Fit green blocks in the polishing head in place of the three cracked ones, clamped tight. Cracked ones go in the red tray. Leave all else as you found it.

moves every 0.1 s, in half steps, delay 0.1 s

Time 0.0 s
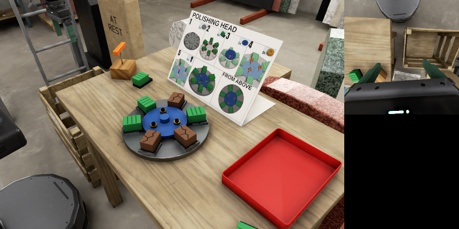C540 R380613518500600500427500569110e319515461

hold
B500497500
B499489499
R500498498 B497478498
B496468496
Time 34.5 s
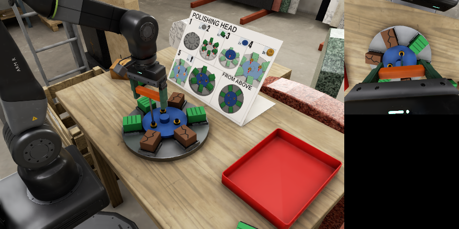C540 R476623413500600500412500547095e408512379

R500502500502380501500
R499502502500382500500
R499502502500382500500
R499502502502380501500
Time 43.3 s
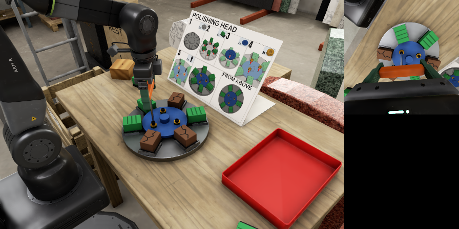C540 R476619413500600500518500598095e406511377

R500498500500614500500
R500500500501614498500
R498502499501614498500
R498502499500610500500
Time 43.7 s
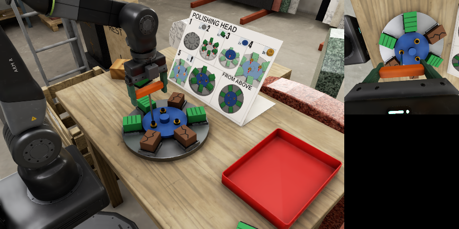C540 R476619413500600500586500550095e406511377

R500504500500582500500
R500508500500550500500
R497512500500524500500
R498514499
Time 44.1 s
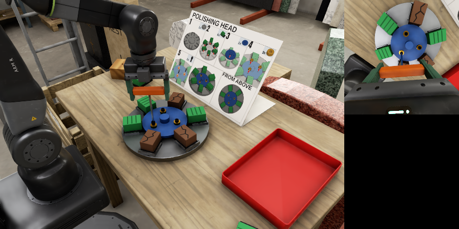C540 R476620413500600500600500491095e407511378

R500508500500502500500
hold
hold
R500502500500450500500
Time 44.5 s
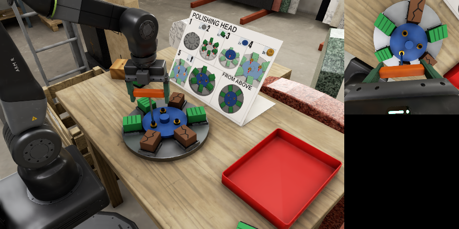C540 R476622413500600500599500487095e408512378

R500502500500402500500
R500502500500384500500
R500502500500382500500
R500502500500380500500
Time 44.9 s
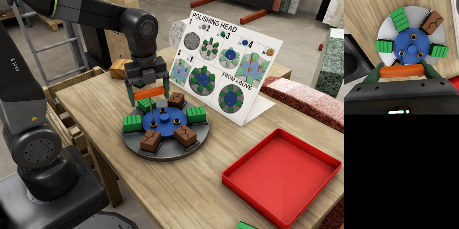C540 R476622413500600500591500542095e408512378

R500502500500380500500
R500502500500382500500
R500502500500382500500
R500502500500380500500
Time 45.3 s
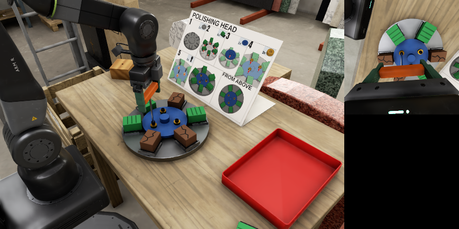C540 R476622413500600500525500597095e408512378

R500502500500380500500
R500502500500382500500
R500502500500382500500
R500502500500380500500
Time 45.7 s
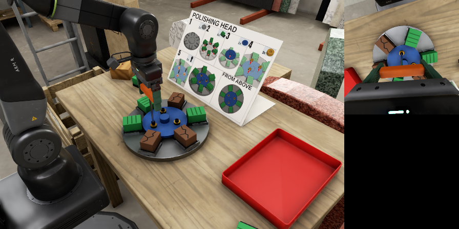C540 R476622413500600500440500580095e408512378

R500502500502380501500
R499502502502382501500
R499502502500382500500
R499502502500380500500
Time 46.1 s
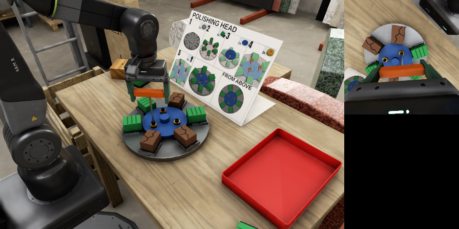C540 R476622413500600500400500494095e408512378

R499502502502380501500
R499502502502382501500
R499502502502382501500
R499502502502382501500
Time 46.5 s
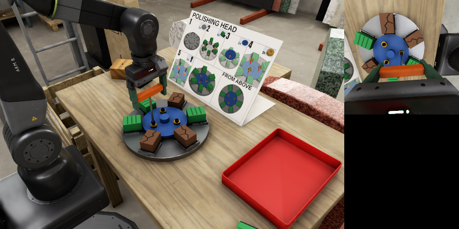C540 R476622413500600500442500419095e408512378

R499502502502382501500
R497502500502380501500
R497500500502388501500
R497494500500430500500
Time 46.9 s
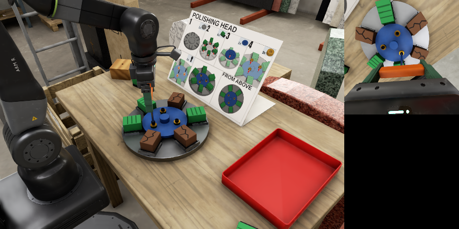C540 R476622413500600500525500403095e408512378

R500486500500482500500
R500482500502544501500
R500486500502592501500
R498492499500610500500
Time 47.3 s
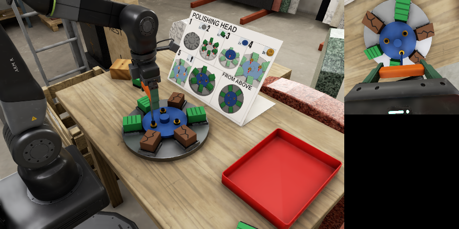C540 R476620413500600500531500405095e407511377

R498496499498612499500
R500500500500614500500
R500500500500614500500
R500500500500614500500
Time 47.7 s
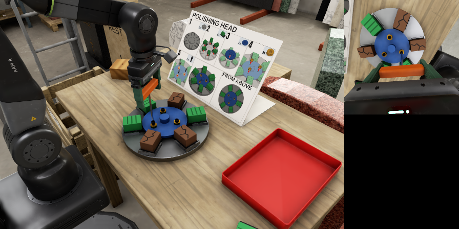C540 R476619413500600500449500414095e406511377

R500500500500614500500
R498500499500614500500
R498498499500614500500
R499498502500614500500
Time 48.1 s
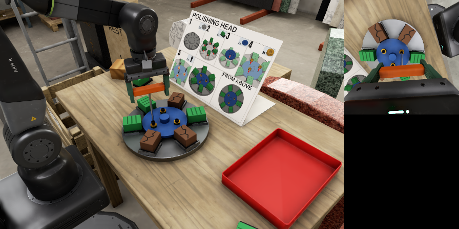C540 R476619413500600500400500493095e406511377

R500500500500614500500
R500500500500614500500
R498500499500614500500
R498498499500614500500
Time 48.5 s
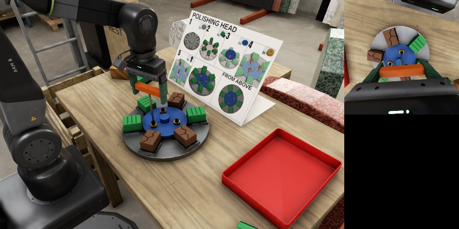C540 R476619413500600500429500571095e406511377

R500498500502614501500
R500500500502614501500
R500500500500614500500
R499498502500614500500
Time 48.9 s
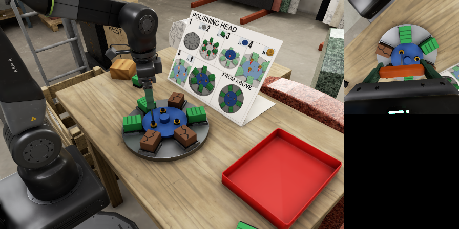C540 R476619413500600500497500600095e406511377

R497498500500614500500
R498500499500614500500
R500500500500614500500
R500502500500614500500
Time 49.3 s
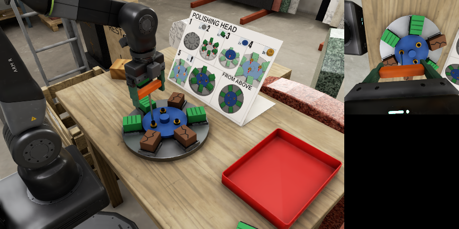C540 R476619413500600500581500559095e406511377

R500504500500608500500
R500506500500582500500
R498506499500552500500
R498510499500524500500
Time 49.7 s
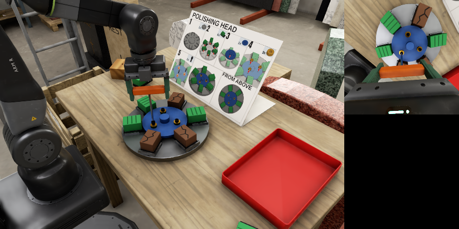C540 R476620413500600500600500494095e407511378

R498512499
R500508500500502500500
hold
hold
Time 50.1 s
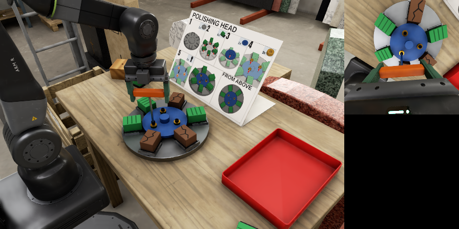C540 R476622413500600500599500487095e408512378

R500502500500464500500
R500502500500430500500
R500502500500418500500
R500502500500416500500
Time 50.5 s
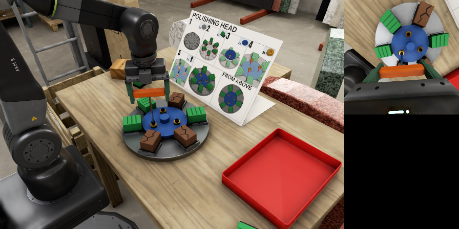C540 R476622413500600500599500512095e408512378

R500502500500416500500
R499500502500422500500
R499494502500450500500
R498486499
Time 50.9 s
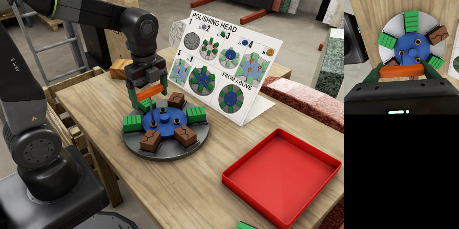C540 R476622413500600500575500566095e408512378

R498478499
R503478500500504500500
R519484502500526500500
R539492506500548500500
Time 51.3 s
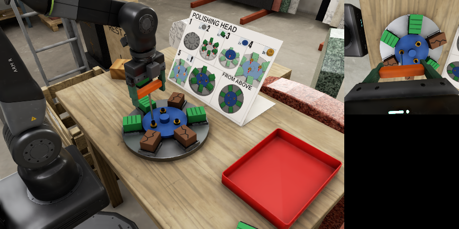C540 R476618413500600500570500571095e406511377

R562496509500556500500
R575500511500556500500
R568514511500558500500
R549526509500554497500
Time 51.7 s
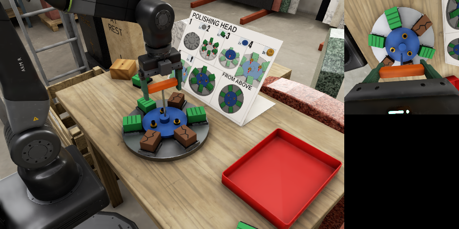C540 R490618415499600500594501534095e418513385

R525522504500532497500
R507512501
R498510499
R497514498500500500500
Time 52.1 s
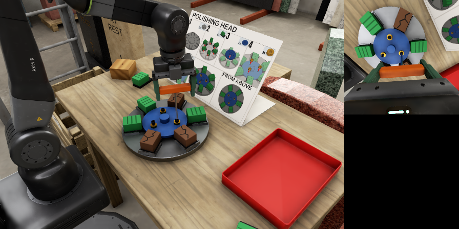C540 R495622416500600500599500515095e422514387

R498510499
hold
hold
R500502500500454500500
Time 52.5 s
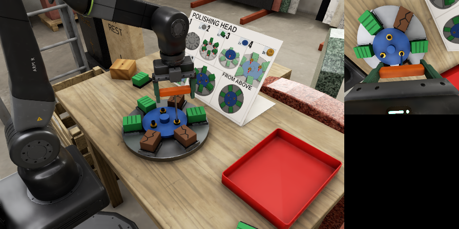C540 R495623416500600500599500514095e423514388

R498502499500408500500
R498502499500392500500
R498502499500390500500
R500502500500390500500
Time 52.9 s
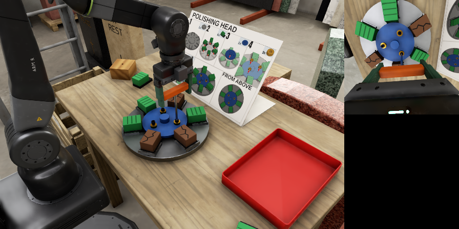C540 R495623416500600500564500577095e423514387

R500502500500390500500
R500502500500388500500
R500502500501388498500
R500502500501390498500
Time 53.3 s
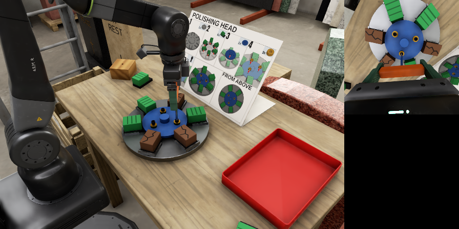C540 R495623416500600500497500600095e423514387

R500502500500390500500
R500502500500390500500
R500502500501388498500
R499502502501388498500
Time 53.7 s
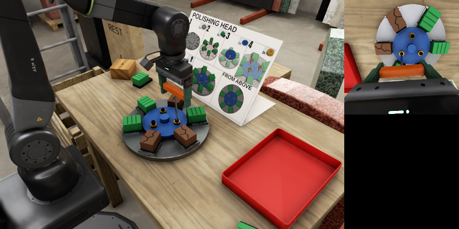C540 R495623416500600500425500566095e423514387

R499502502500390500500
R499502502500390500500
R499502502502390501500
R499502502503388500500
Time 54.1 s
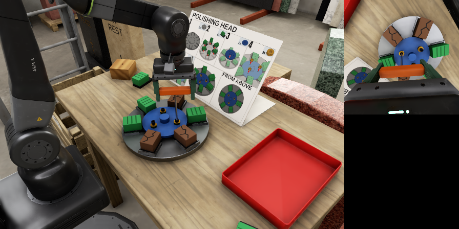C540 R495623416500600500402500480095e423515387

R499502502503388500500
R499502502501390498500
R499502502500390500500
R499502502500390500500
